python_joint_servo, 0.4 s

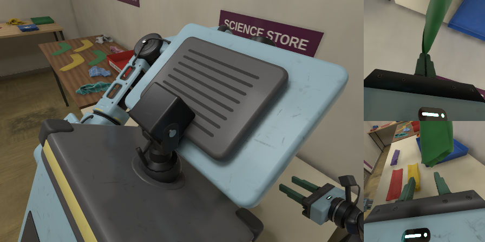R joints 112 66 -88 115 142 -34 -64, 496 -140 193, 18 92 -35, 98 -19 0, 47. L joints 152 18 -89 94 77 -80 -102, 583 7 406, 73 -14 -67, 8 99 -13, 2. Torso joints 362. Base. Camera 0 -194 714, 53 58 -62, 75 -66 2
right.servo_j([1.952, 1.147, -1.539, 2.000, 2.481, -0.586, -1.124])
right.gripper.move(0.047)
left.servo_j([2.660, 0.318, -1.552, 1.646, 1.351, -1.389, -1.773])
left.gripper.move(0.002)
torso.move(0.362)
base.move(0.000, 0.000, 0.000)

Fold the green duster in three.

right.servo_j([1.952, 1.142, -1.545, 1.966, 2.523, -0.609, -1.181])
left.servo_j([2.622, 0.378, -1.536, 1.682, 1.328, -1.281, -1.968])
left.gripper.move(0.003)
torso.move(0.363)
